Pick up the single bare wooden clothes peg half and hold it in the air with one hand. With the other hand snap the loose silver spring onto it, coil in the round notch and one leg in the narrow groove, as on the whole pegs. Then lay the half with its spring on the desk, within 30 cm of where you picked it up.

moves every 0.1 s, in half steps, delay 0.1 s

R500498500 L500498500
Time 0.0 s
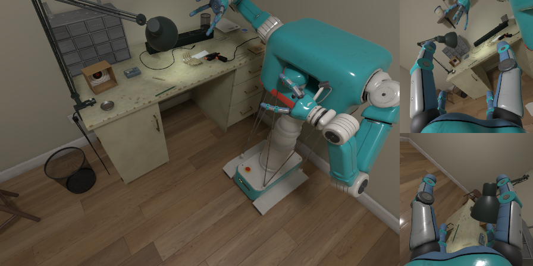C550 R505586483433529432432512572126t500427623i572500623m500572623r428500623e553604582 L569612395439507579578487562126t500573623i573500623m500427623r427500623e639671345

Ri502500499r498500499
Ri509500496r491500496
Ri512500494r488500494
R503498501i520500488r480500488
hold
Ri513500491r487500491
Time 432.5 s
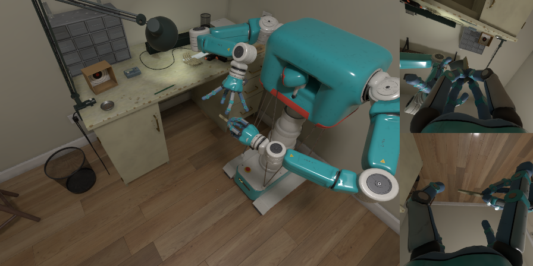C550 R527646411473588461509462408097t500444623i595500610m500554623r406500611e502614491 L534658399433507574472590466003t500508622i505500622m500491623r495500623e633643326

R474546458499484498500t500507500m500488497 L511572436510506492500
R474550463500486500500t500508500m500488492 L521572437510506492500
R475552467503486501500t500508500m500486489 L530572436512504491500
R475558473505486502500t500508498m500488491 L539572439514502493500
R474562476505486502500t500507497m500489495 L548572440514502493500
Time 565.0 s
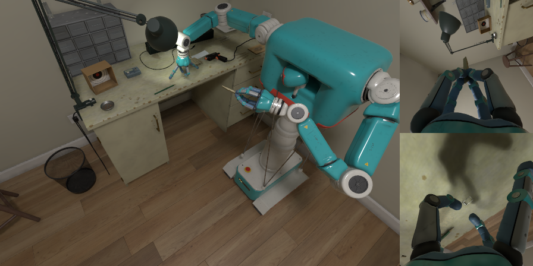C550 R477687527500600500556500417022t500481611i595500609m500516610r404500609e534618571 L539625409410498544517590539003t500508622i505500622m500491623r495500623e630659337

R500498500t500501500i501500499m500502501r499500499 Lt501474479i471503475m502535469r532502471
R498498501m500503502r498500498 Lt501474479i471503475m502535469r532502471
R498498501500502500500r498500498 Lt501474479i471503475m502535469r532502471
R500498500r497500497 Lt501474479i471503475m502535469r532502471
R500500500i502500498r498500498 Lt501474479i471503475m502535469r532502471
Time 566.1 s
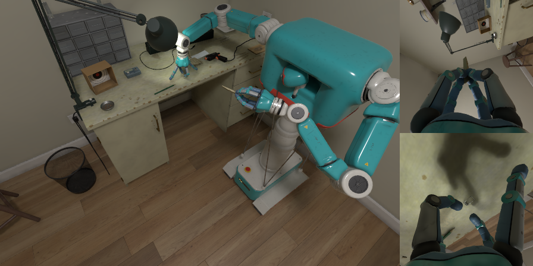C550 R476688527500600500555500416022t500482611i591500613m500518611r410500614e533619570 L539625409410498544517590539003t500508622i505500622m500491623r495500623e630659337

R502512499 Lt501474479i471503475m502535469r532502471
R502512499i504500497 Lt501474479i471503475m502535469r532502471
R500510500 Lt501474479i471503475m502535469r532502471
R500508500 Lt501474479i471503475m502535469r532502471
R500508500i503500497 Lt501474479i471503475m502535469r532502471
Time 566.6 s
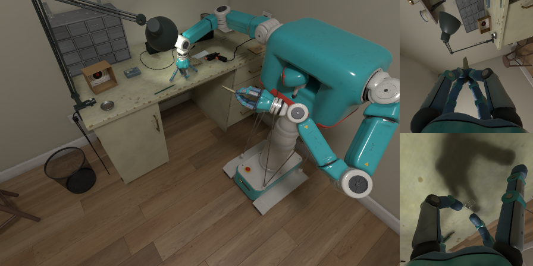C550 R476691527500600500554500416022t500482611i592500613m500518611r410500614e533621570 L539625409410498544517590539003t500508622i505500622m500491623r495500623e630659337

Ri503500497 Lt501474479i471503475m502535469r532502471
Ri503500497 Lt501474479i471503475m502535469r532502471
Ri502500498 Lt501474479i471503475m502535469r532502471
Lt501474479i471503475m502535469r532502471
Lt501474479i471503475m502535469r532502471
Ri502500498 Lt501474479i471503475m502535469r532502471
Ri502500498 Lt501474479i471503475m502535469r532502471
R501500502500502500500i502500498 Lt501474479i471503475m502535469r532502471
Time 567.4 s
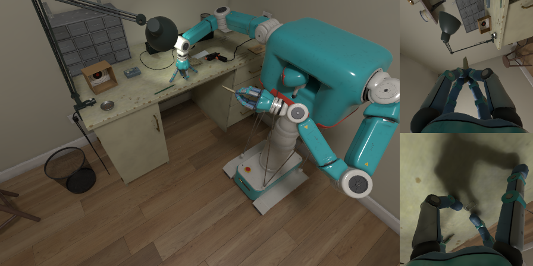C550 R476692527500600500554500416022t500482611i591500613m500518611r410500614e533622570 L539625409410498544517590539003t500508622i505500622m500491623r495500623e630659337

R500504500 Lt501474479i471503475m502535469r532502471
R500506500500502500500 Lt501474479i471503475m502535469r532502471
R500504500i504500497 Lt501474479i471503475m502535469r532502471
R503504501r495500496 Lt501474479i471503475m502535469r532502471
R503506501i504500496 Lt501474479i471503475m502535469r532502471
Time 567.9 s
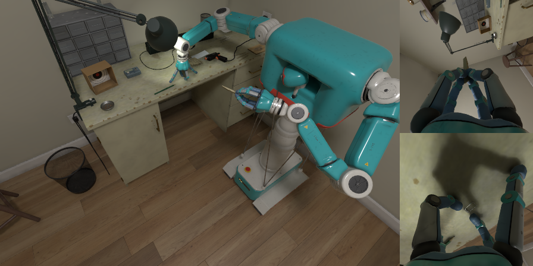C550 R476693527500600499553500415022t500482611i591500613m500518611r409500613e533623569 L539625409410498544517590539003t500508622i505500622m500491623r495500623e630659337

R501506502i502500498r495500496 Lt501474479i471503475m502535469r532502471
R501496502i502500498r496500497 Lt501474479i471503475m502535469r532502471
R501496502i503500497r497500497 Lt501474479i471503475m502535469r532502471
Ri505500496r499500499 Lt501474479i471503475m502535469r532502471
Ri504500497 Lt501474479i471503475m502535469r532502471
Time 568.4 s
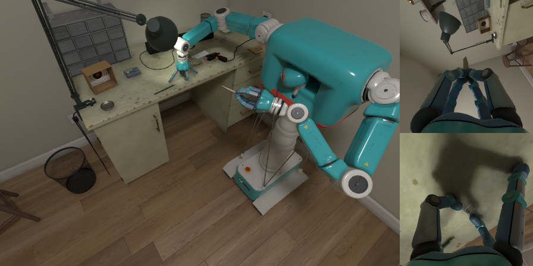C550 R476694527500600500553500415022t500482611i592500612m500518611r403500608e533623569 L539625409410498544517590539003t500508622i505500622m500491623r495500623e630659337

Lt501474479i471503475m502535469r532502471
Lt501474479i471503475m502535469r532502471
Rt500505500m500495500 Lt501474479i471503475m502535469r532502471
Ri501500499 Lt501474479i471503475m502535469r532502471
Rm500495500 Lt501474479i471503475m502535469r532502471
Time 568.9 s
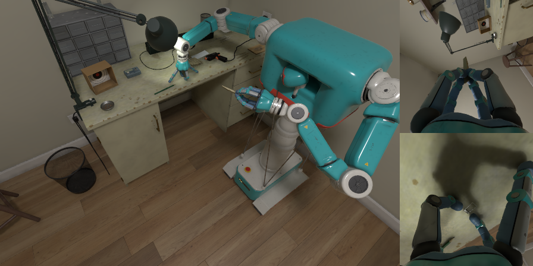C550 R476694527500600500553500415016t500485611i596500609m500515611r404500608e533623569 L539625409410498544517590539003t500508622i505500622m500491623r495500623e630659337

Rt500504500m500495500 Lt501474479i471503475m502535469r532502471
Rt500504500m500495500 Lt501474479i471503475m502535469r532502471
Rt500504500m500495500 Lt501474479i471503475m502535469r532502471
Rt500504500m500495500 Lt501474479i471503475m502535469r532502471
Rt500501499i499500501m500497498r501500501 Lt501474479i471503475m502535469r532502471
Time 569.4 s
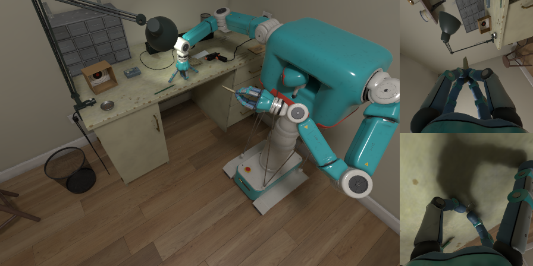C550 R476694527500600500553500415008t500490611i596500608m500510612r404500608e533623569 L539625409410498544517590539003t500508622i505500622m500491623r495500623e630659337

R501502502t500502497i496500504m500494495r504500504 Lt501474479i471503475m502535469r532502471
Ri495500504r505500504 Lt501474479i471503475m502535469r532502471
Rt500505498i495500504m500493496r505500504 Lt501474479i471503475m502535469r532502471
Ri495500504r505500504 Lt501474479i471503475m502535469r532503471
Rt500504499i495500504r505500504 Lt501474479i471503475m502535469r532503471
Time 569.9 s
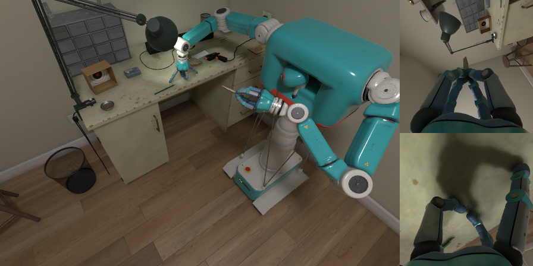C550 R476694527500600500553500415007t500490611i591500613m500510612r408500612e533623569 L539625409410498544517590539003t500508622i505500622m500491623r495500623e630659337

R502502499 Lt501474479i471503475m502535469r532503471
Ri495500504r505500504 Lt501474479i471503475m502535469r532503471
Lt501474479i471503475m502535469r532503471
Lt501474479i471503475m502535469r532503471
Lt501474479i471503475m502535469r532503471
R503502501 Lt501474479i471503475m502535469r532503471
Lt501474479i471503475m502535469r532503471
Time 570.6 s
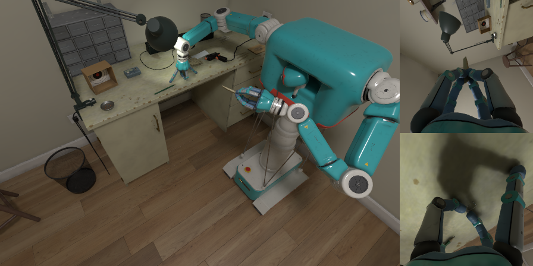C550 R476693527500600500553500415007t500490611i590500614m500510612r409500613e533623569 L539625409410498544517590539003t500508622i505500622m500491623r495500623e630659337

Lt501474479i471503475m502535469r532503471
Lt501474479i471503475m502535469r532503471
R501502502 Lt501474479i471503475m502535469r532503471
Lt501474479i471503475m502535469r532503471
Lt501474479i471503475m502535469r532503471
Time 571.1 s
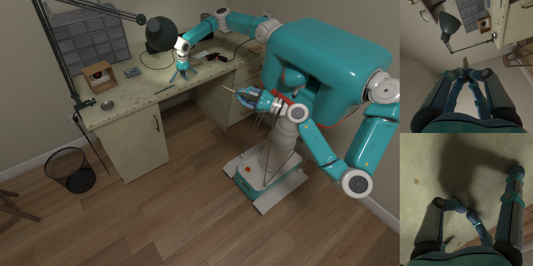C550 R476693527500600500553500415006t500490611i589500615m500509611r410500614e533623570 L539625409410498544517590539003t500508622i505500622m500491623r495500623e630659337

Lt501474479i471503475m502535469r532503471
Lt501474479i471503475m502535469r532503471
R500496500i498500501 Lt501474479i471503475m502535469r532503471
R503490501i499500501r502500502 Lt501474479i471503475m502535469r532503471
R502486499t500505497 Lt501474479i471503475m502535469r532503471
R502482499t500506496i501500499m500493495r501500501 Lt501474479i471503475m502535469r532503471
